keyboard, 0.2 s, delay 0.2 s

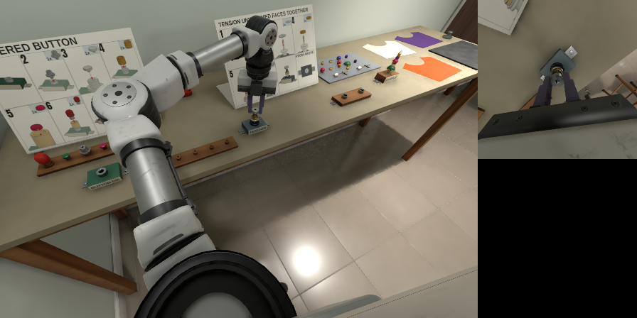R 54 410 556, 0 100 0, 99 0 -14, 23. Base. Camera 1351, 0 77 64, 100 0 0

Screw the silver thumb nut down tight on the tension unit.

> e23 x23
